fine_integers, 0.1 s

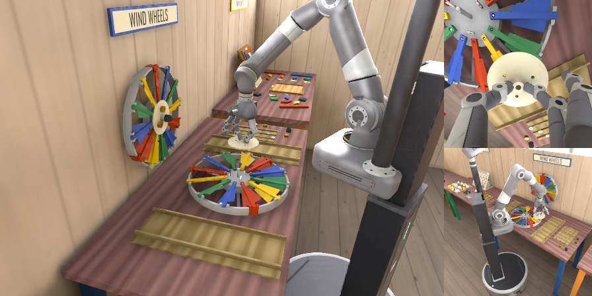R 518 105 939, 0 -1 -100, 100 -8 0, 18, tips 0 -21 175, 30 94 177, 0 20 178, -30 95 176. Base. Camera -291 1059 1520, 63 -63 -46, -70 -71 2
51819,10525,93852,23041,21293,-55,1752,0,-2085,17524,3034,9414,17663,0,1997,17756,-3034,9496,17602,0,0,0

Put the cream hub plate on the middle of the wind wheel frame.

48666,14673,93940,22888,21525,59,306,0,-240,16754,3034,9404,17670,0,-803,16541,-3034,9480,17607,-7,0,1
